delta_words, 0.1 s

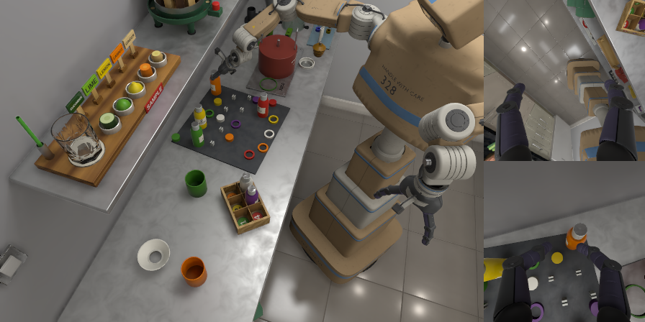R -128 1088 1224, -49 78 39, 62 0 78, 39, tips 0 -28 146, 0 28 146. L 379 771 359, 0 100 0, -57 0 82, 126, tips 0 75 146, 0 -74 147. Base. Camera 1260, -1 83 56, 100 1 0

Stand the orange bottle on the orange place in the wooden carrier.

R left 11 down 2 away 41 tipaway 1 cw 6 tipleft 1 open 1t500500500i500499500 L right 0 B500500500
